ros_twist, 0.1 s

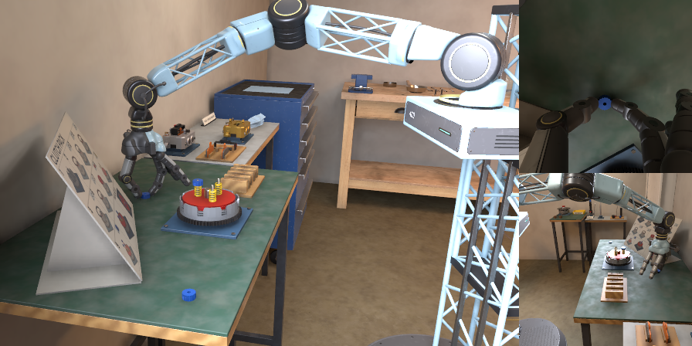R 890 -155 875, -1 -2 -100, -82 -57 2, 21, tips 0 -24 176, 30 119 162, 0 20 178, -30 118 162. Base. Camera 664 1191 1353, -7 -95 -30, -100 6 3

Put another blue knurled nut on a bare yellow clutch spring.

twist: {linear: {x: 0.002, y: 0.002, z: 0.044}, angular: {x: 0.00, y: 0.00, z: 0.00}}
gripper: {position: 0.006}
thumb: {thumb_x: 0.000, thumb_y: 0.000, thumb_z: 0.000}
index: {index_x: 0.000, index_y: -0.023, index_z: 0.020}
middle: {middle_x: 0.000, middle_y: 0.000, middle_z: 0.000}
ring: {ring_x: 0.000, ring_y: -0.024, ring_z: 0.019}
cmd_vel: {linear: {x: 0.000, y: 0.000}, angular: {z: 0.00}}
